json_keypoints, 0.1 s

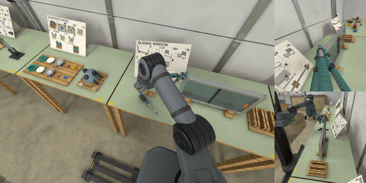R 644 105 252, 65 -76 -9, -63 -59 50, 11. Base. Camera 8 194 880, 54 20 -82, 34 -94 0
{"arm": {"points": [566.2, 196.0, 262.0, 653.4, 114.2, 244.0, 634.2, 96.0, 259.3]}, "base": [0.0, 0.0, 0.000]}

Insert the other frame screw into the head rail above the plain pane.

{"arm": {"points": [566.2, 196.0, 264.2, 658.0, 118.5, 242.1, 629.5, 91.6, 265.1]}, "base": [0.0, -0.1, 0.000]}
